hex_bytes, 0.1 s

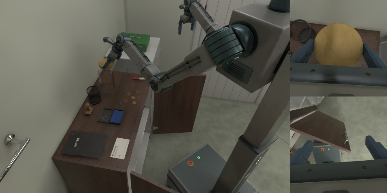R 304 704 1452, 0 100 0, 83 0 56, 110. L -241 771 1133, -58 81 8, 16 1 99, 98. Camera 1788, 0 69 73, 100 -1 0

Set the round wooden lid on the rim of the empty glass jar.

8007FF8008008008000007FC7DF81680F8027D9324
